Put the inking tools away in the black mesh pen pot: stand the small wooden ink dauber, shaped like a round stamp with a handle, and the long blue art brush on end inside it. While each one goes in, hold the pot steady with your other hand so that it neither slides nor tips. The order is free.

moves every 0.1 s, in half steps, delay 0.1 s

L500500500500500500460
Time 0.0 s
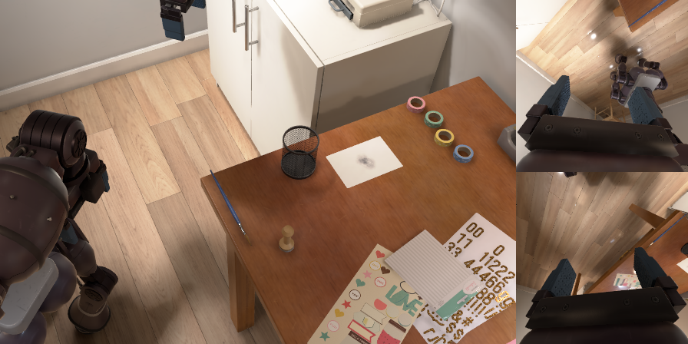C553 R430706384499600500534501594094e402663302 L465699492499600501466500406094e405645554

R502500502502502502500 L503500495500500500460
R507500505508506503500 L510502486500500500460
R514502510515512504500 L517504475
R520502513519518505500 L523504466500500500460
R522502515523522507500 L528504457
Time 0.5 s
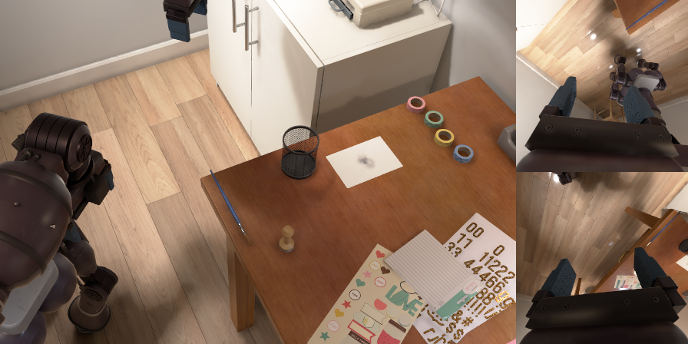C553 R432706386497600507539495592094e402665301 L467700489499600500466500406068e409652554

R523500519527524506500 L533506451
R525502519527526506500 L538506444
R527502518527526508500 L542506439
R527502518529524508500 L541506437
R527500520529524506500 L541508437e557522447
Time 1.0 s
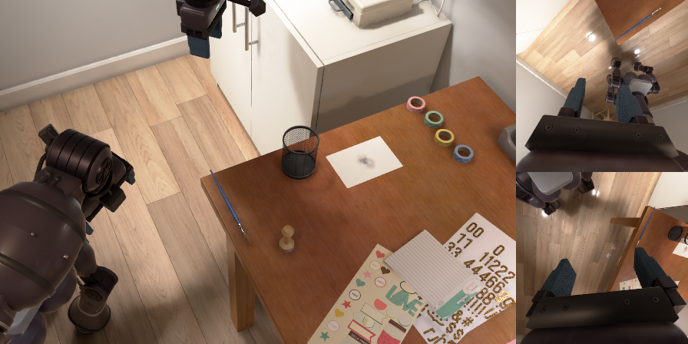C553 R438707390495595531559478577094e400672300 L477701475499600501466500406050e424668544

R527500520529526506500 L541506437e553510448
R527500520527526508500 L542506439e551514446
R527502518527526508500 L541508437e548512444
R529498518529526508500 L541506437e545496447
R527498518529526506500 L542504439
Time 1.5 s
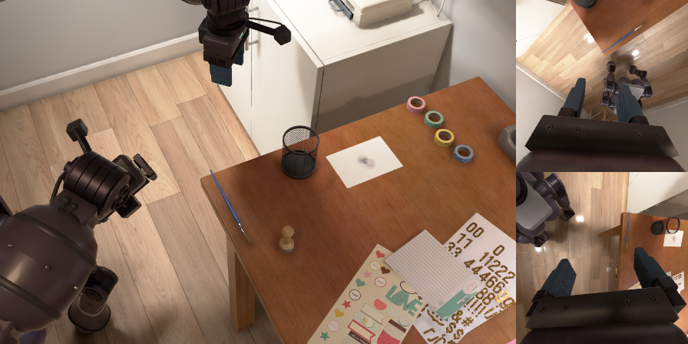C553 R446707396499584554577466554094e397681300 L488704459499600501466500406050e438673529

R527498518529524506500 L540506440
R531500518529524508500 L541508437
R531500518529526508500 L543508437
R529498518527526508500 L541506437
R527498516527526506500 L539504438
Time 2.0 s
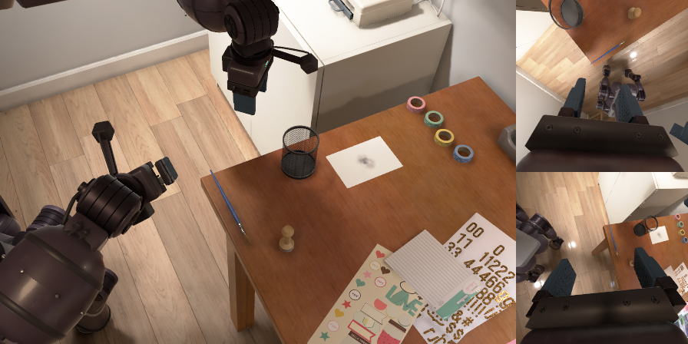C553 R453706400509567574588461525094e394692301 L498705442499600501466500406050e449675513

R529500518529526506500 L542506439
R531498516529526506500 L542508439498500498500
R531496516529526508500 L542506439
R529498516527526508500 L542506439
R529500516527524508500 L538506442
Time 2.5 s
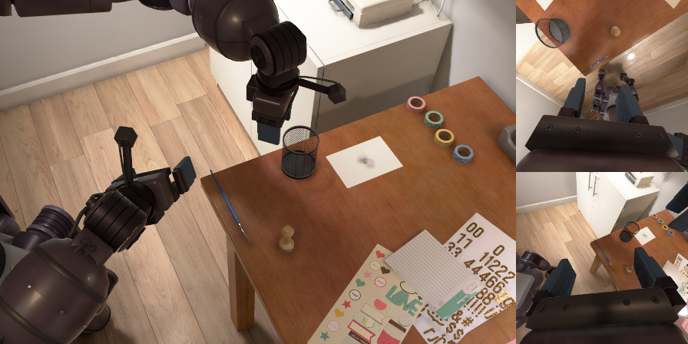C553 R461705405523548585593465494094e392701303 L509707427499600500466500406050e456676495

R530498514529524506500 L535506446
R531498516529526506500 L532504455
R530498514529526506500 L527504462
R528498514529526508500 L520504471
R530498514527526508500 L515502478
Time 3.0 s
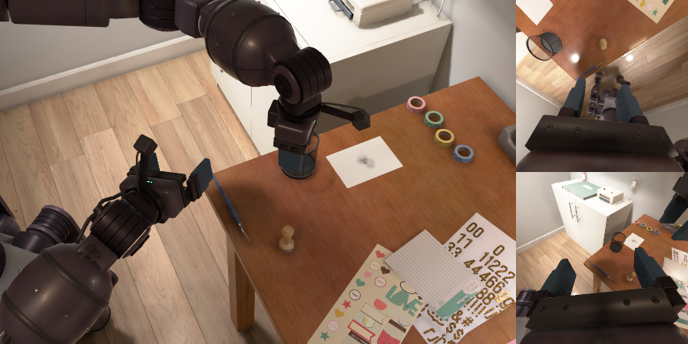C553 R469705408541528587591476465094e389711309 L517708414499600500466500406050e459675478

R530498514527526506500 L508502487
R530498512527526506500
R526500510527524506500
R524498511523520507500
R519500507519516505500
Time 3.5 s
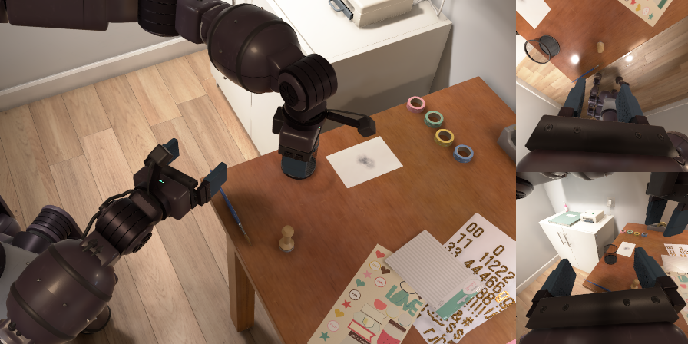C553 R476705412558510581581493442094e386721317 L519709412500600500466500406050e460674474

R515500506512512502500
R508502503508508501500
hold
hold
hold
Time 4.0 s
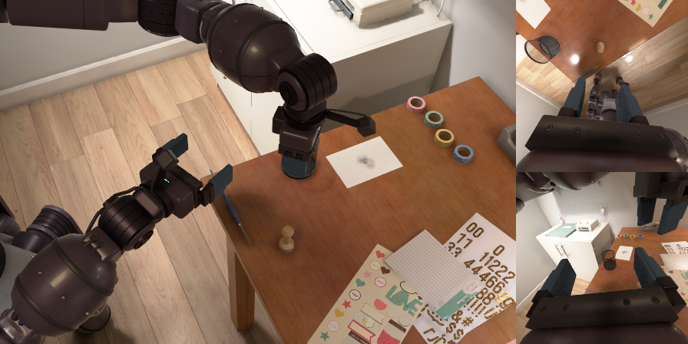C553 R479704413564505577577500436094e384727325 L519709412500600500466500406050e460674474

hold
R500510500500500502500e500512502 L502510500e504512497
R500524500e499534508 L502526500e508534499
R502540500500500502500e498558514 L502544498502500502500e512558502
R504548499500500502500e500572516 L504552499502500502500e517570506
R502556500e500576514 L502558500500500502500e519578507
R500558502500500502500e500576512 L500560500500500502500e520578509
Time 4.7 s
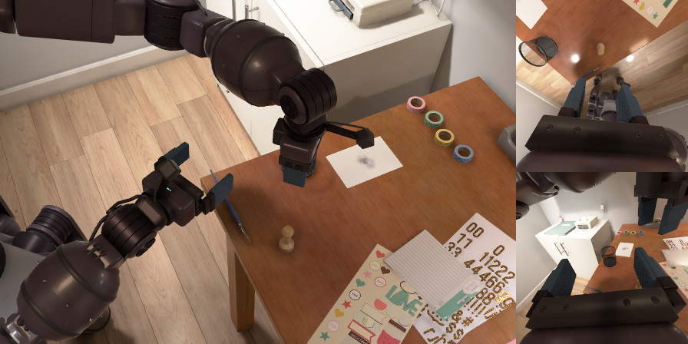C553 R479712413564506577577501436094e384737327 L519717412499600501466500406050e462684474

R500554502e502574512 L500558500e522576509
R502548500e504572512 L502552500e522572511
R502546500e506570511 L502548500500500502500e524570511
R500546500e506572511 L500546500e524568509
R500544500500500502500e506572513 L500544500e524568511
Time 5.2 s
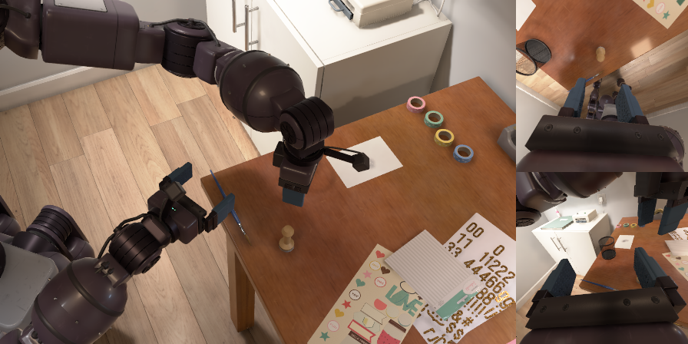C553 R480726413564506577577502436094e384757330 L519732412498600501466500406050e467704477

R500542500e506570513 L500544500e524568511
R500542502e506568513 L500542500e524568509
R500542502e506568515 L500542502e523568507
R500538500e506568515 L500540500e525566506
R498540500e506568515 L500540500e525566506
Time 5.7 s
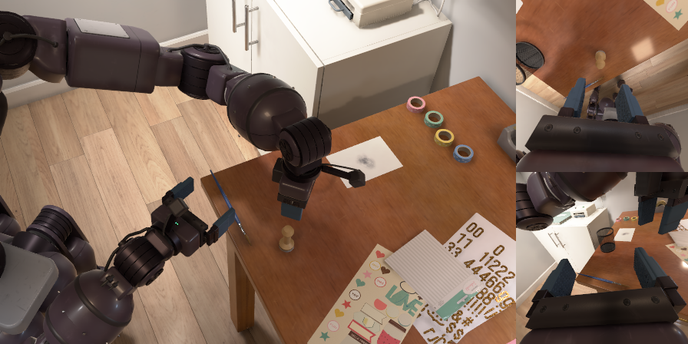C553 R480738413564507577577503436094e386775334 L519743412497600501466500406050e473722479

R498538500e507568517 L500538500e525562506
R500538500e507566517 L500538502e526556510
R500536502500500498500e507564517 L500536502500500498500e526548514
R498534502e507562519 L498532500e526542514
R500528500500500498500e509560521 L498524500500500498500e528538512
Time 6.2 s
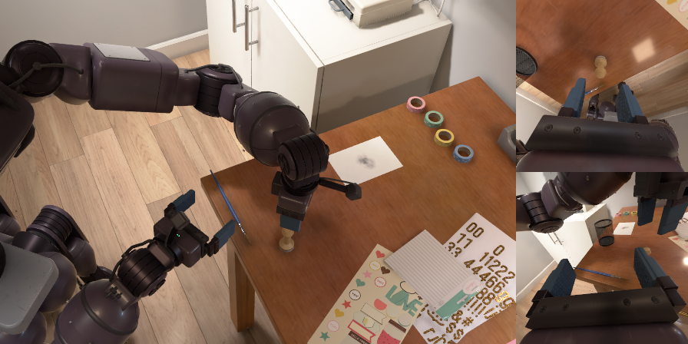C553 R479748413564506577577503436094e388792338 L519753412498600501466500406050e480737481

R500520500499500496500e513556522 L498516500498500498500e528536510
Re511538519 L500506500e519522507
R498498502 L500496500500500498500
R498492500500500498500 L500490500
L498500500
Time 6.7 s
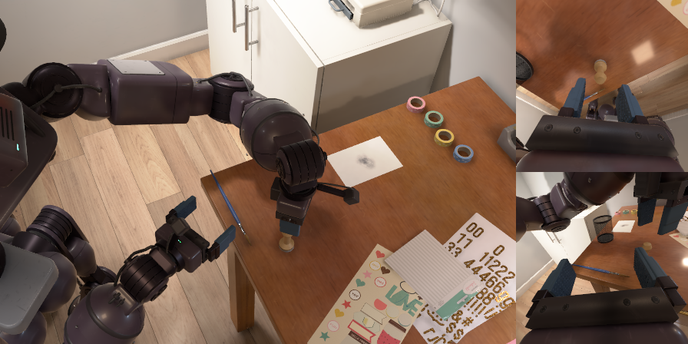C553 R479752413564505577577500436094e391803343 L519756412500600500466500406050e486744484

hold
hold
hold
hold
hold
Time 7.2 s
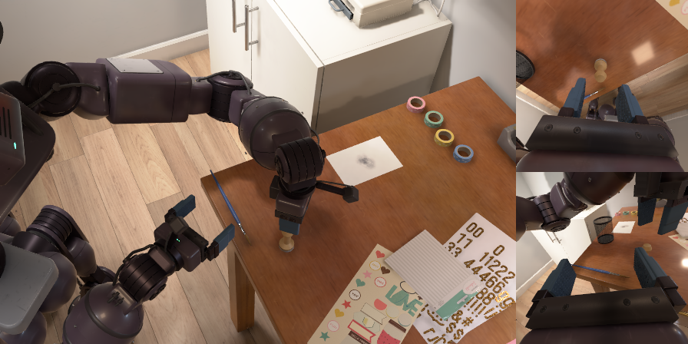C553 R479751413564505577577500436094e390803342 L519755412500600500466500406050e486744483

hold
hold
L500518500e498496510
L502538500e497488521
L502554502e498482527
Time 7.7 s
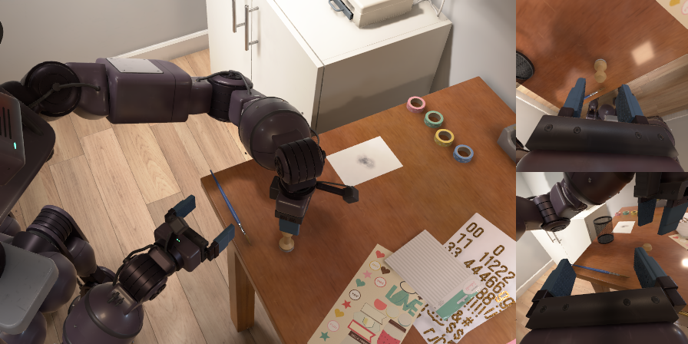C553 R479752413564505577577500436094e390803342 L519757412500600500466500406050e485743484

L504558501e498480527
L502558502e497484523
L500548502e496496513
L500528500
L500512498
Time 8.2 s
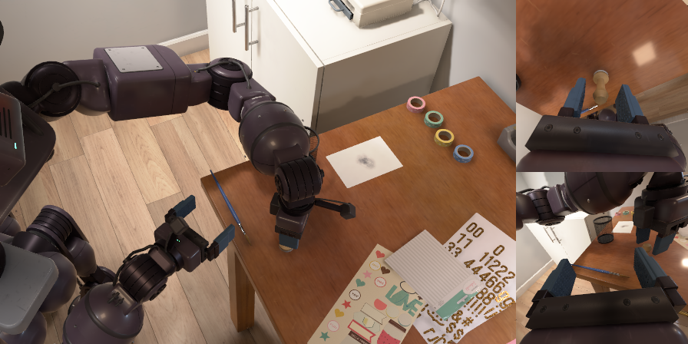C553 R479752413564505577577500436094e390803342 L519771412500600501466500406050e485740490

hold
L500502500
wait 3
L500500500500500500460
L500500500500500500460
L500500500500500500460
hold
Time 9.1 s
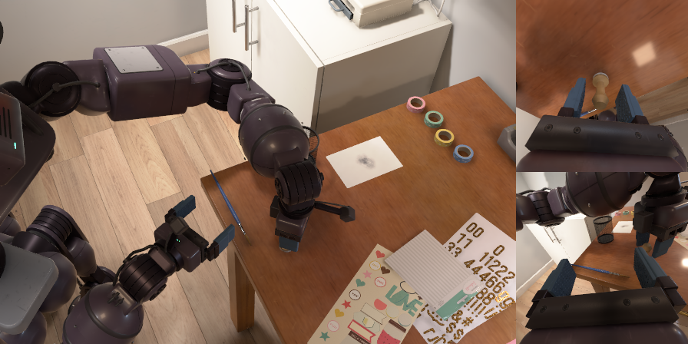C553 R479752413564505577577500436094e390803342 L519772412500600500466500406050e485740490

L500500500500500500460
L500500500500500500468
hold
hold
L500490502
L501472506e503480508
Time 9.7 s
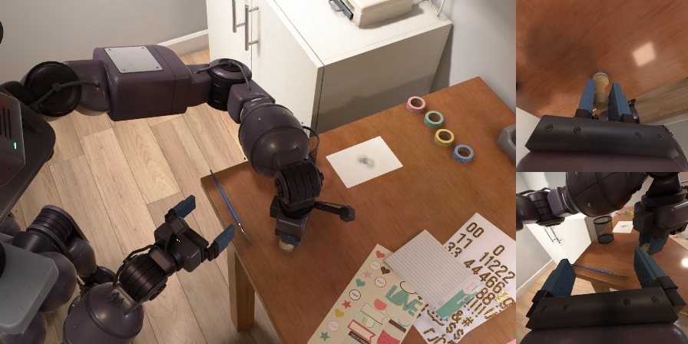C553 R479752413564505577577500436094e390803342 L519772412500600500466500406024e485740490

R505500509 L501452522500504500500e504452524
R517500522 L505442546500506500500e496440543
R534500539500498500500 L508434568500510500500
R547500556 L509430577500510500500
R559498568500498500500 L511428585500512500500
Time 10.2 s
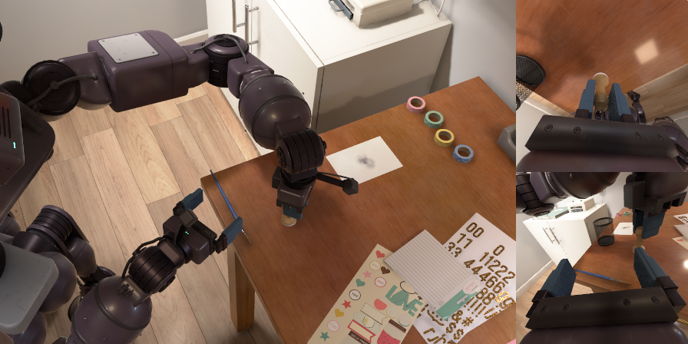C553 R484752418563505577577500437094e393802345 L521758423500600500461500408024e484730497

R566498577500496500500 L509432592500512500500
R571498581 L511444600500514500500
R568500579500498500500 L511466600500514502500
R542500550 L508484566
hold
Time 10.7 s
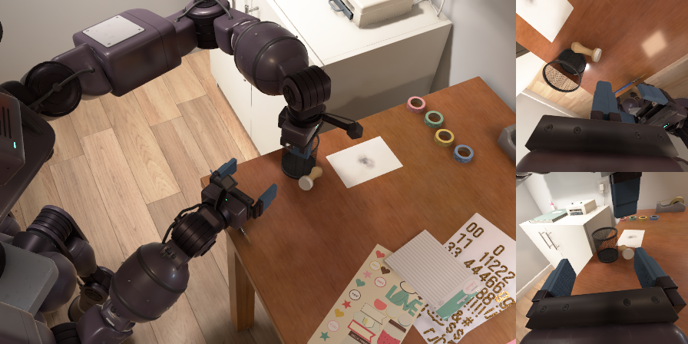C553 R501751438561505579579500439094e409793357 L523744447500600500451500413000e475717514

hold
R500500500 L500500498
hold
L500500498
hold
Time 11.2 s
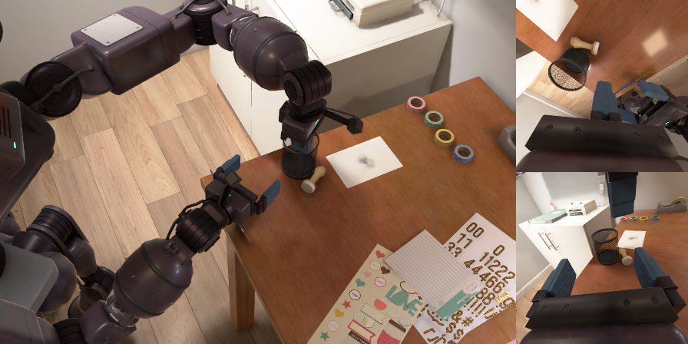C553 R501751439562505579579500438094e410792359 L523744447500600500451500413000e474716516

R500500500
R500500500500500500460 L500500500500500500540
R506504501498500502460 L502500502496500503540
R514510502495498505460 L505498503491500505540
R525514504491498507500 L507496505483500509540
R531520506487498508500 L509494507477500511540
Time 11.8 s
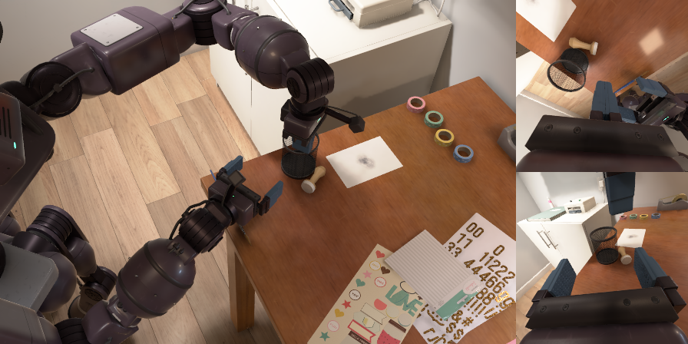C553 R503753439561508579579500439087e411791359 L524744448497600495451495413006e474716516

R537524507483496511462 L513494508472498514537
R546528507482496513500 L516494510470498517500
R552532507480496515500 L516492510468500517500
R552534509478496515500 L514492510466500517500
R552532509478496515500 L514492510466500517500
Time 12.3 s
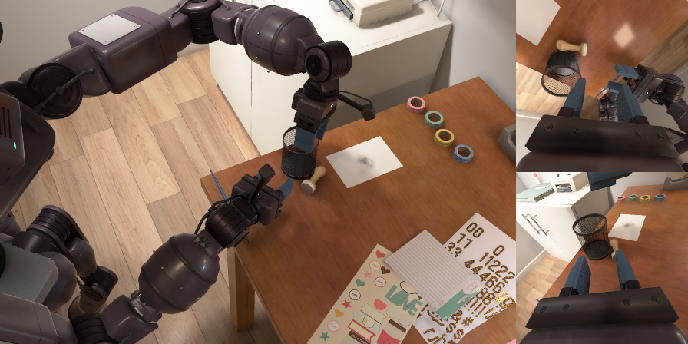C553 R515760441556527578581500442042e422783358 L527742450484594470454466418050e471718519

R550534509478496515500 L514492510468500519500
R544536510484496513500 L516490510468498519500
R536538513487498510500 L516490512468498517500
R524536515 L514490512470500517500
R516528514496500503500 L512490510472500516500
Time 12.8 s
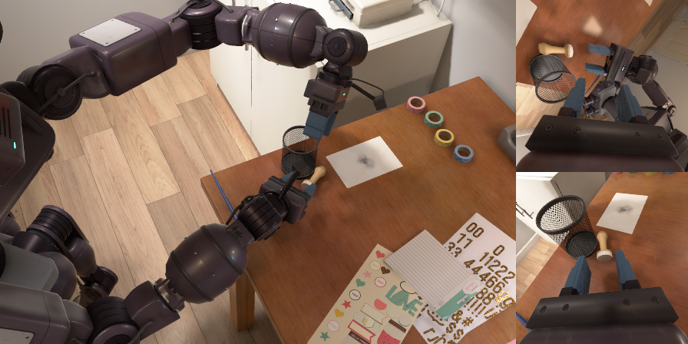C553 R526769444550545574583500444042e433771361 L531740453471578444463437432050e471722519

R509518509 L509492507478500513500
R503506506 L507494505483500509500
R500502502 L505496503488498504500e500500500
L502498500494498503500
hold
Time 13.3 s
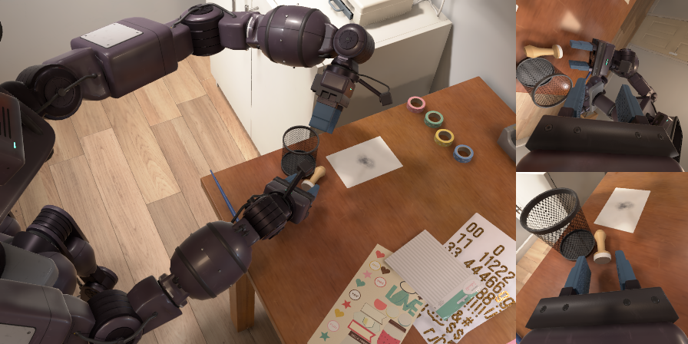C553 R528772445550545574583500444042e434769363 L533738454465565432470424443050e471726517

hold
hold
hold
hold
Re505500491
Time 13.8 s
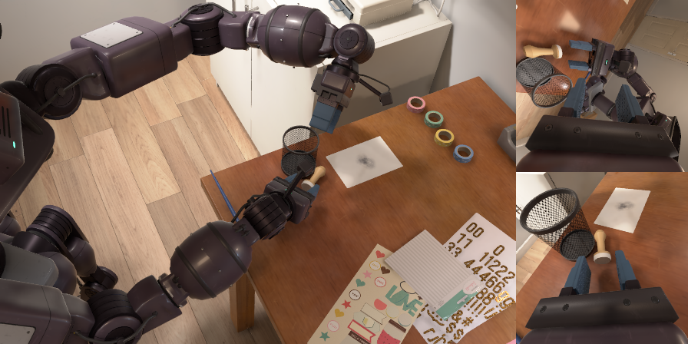C553 R528772445550545574583500444042e434768363 L533738454465564432470424443050e471725517

Re513492478
R500500500e518486469
Re520480469
Re520478469 L500500502
R503506504
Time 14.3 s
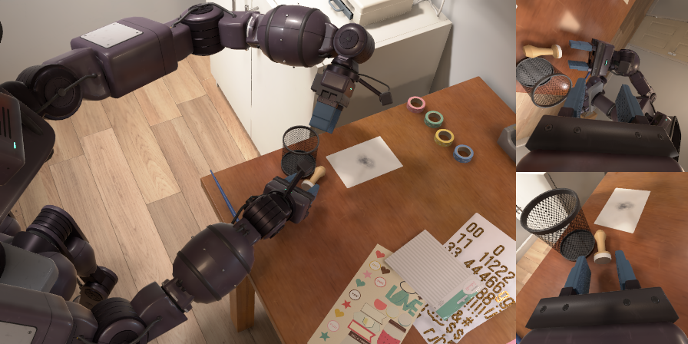C553 R527772446550545574583500444042e437766358 L533738454465564432470424443050e471726518

R508518513500498500500
R512526525
R516526528
R511520521
R506510511
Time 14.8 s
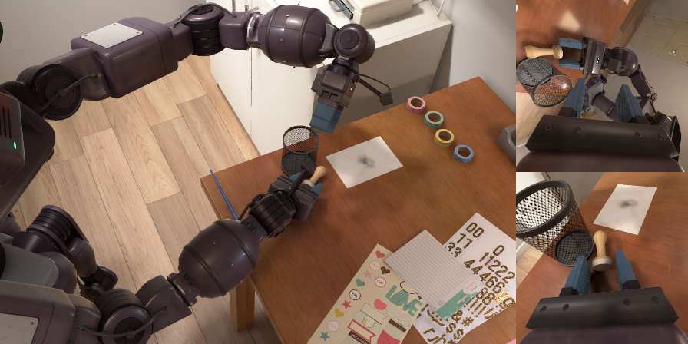C553 R530778450549545574583500445042e439762361 L533738454465564432470424443050e471726517

hold
L500500500
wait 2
R502500500500500500460
R502500500500500500460
R500500500500500500460
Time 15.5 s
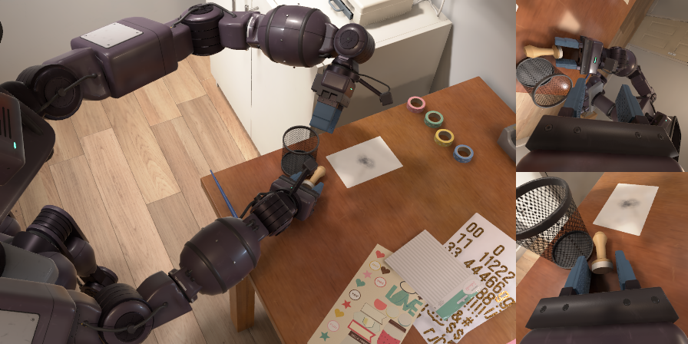C553 R531778451549545574583500445042e439761363 L533738454465564432470424443050e471726517

hold
R500500500500500500462
hold
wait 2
R499492496
R502480488
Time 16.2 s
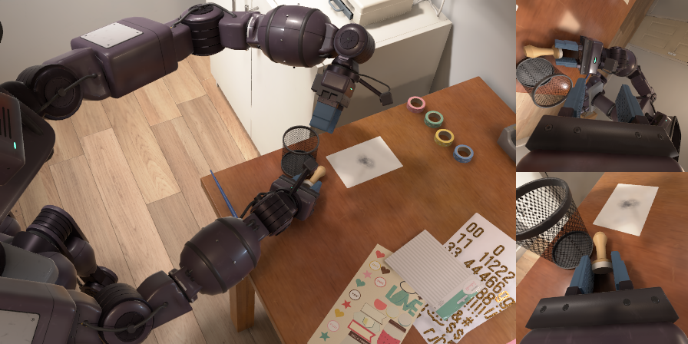C553 R531778451549545574583500445031e439760363 L533738454465564432470424443050e471726517

R501468482506498497500
R498460484513498492500
R492460487520496487500 L500500500
R491460491526496484500
R489462492530496483500
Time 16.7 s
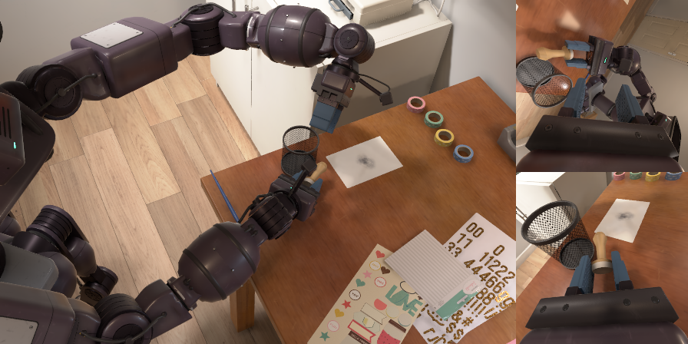C553 R530770448550537578584500446031e439763358 L533738454465564432470424443050e471726517

R489460492532496481500
R489460492532496481500
R487462492530496483500
R487460492530496483500
R487462492530496481500
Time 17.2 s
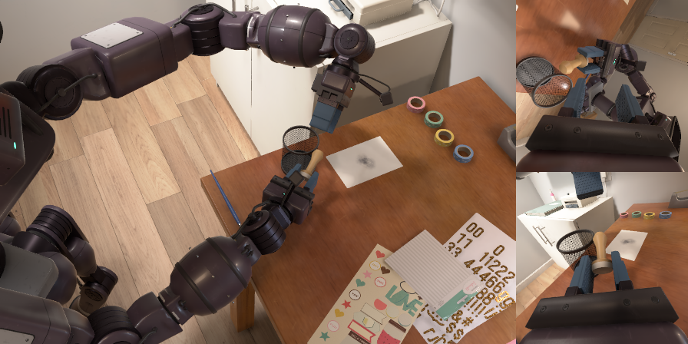C553 R527760445550507586586501450031e434771356 L533738454465564432470424443050e472726517

R487464492530496481500
R489466492528496484500
R491470493522496487500
R493478495517498489500
R493486497511500492500
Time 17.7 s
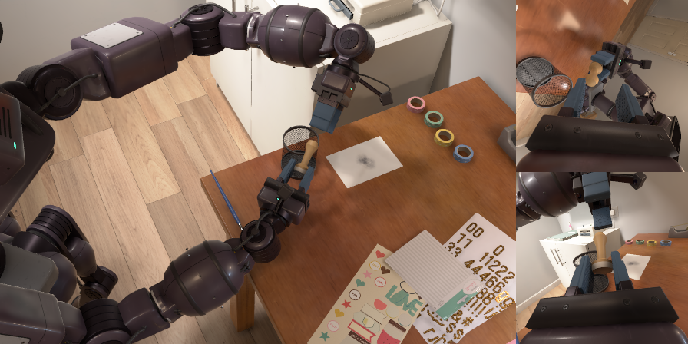C553 R524751443546478586588501453031e427777363 L533738454465564432470424443050e472726517

R496492499506500497500
hold
hold
R500500500502500500500
hold
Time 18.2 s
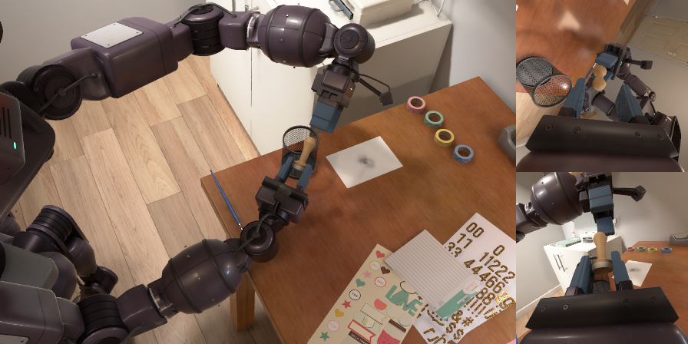C553 R523748443545472585588500453031e426777365 L533738454465564432470424443050e471726517

hold
R500500500
hold
L497508494500502500500
L491522483
L486532472500502500500
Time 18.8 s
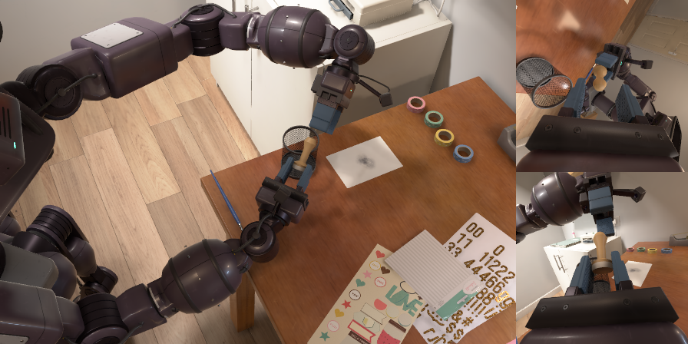C553 R523748442545471585588500453031e425777366 L533739454464564433470424443050e472726517

L483534468
L486526474
L494514485
hold
hold
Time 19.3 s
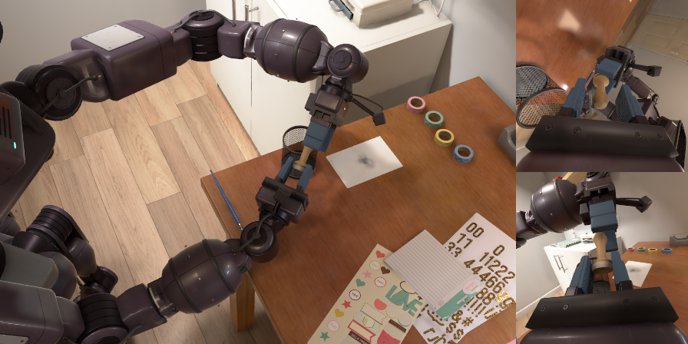C553 R523748442545471585588500453031e426777366 L530745448464564433469424443050e471730517

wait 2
L498500500500500500460
L498500500500500500460
L500500500500500500460
hold
L500500500500500500460
L500500500500500500470
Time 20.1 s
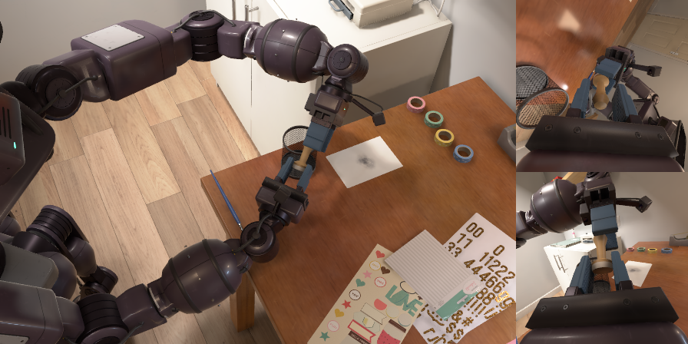C553 R523748442545471585588500453031e425777366 L530745448464564433469424443031e471730517

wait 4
R500500500500500500540
R500500500500500500540
R500500500500500500540
R500500500500500500540
R500500500500500500540
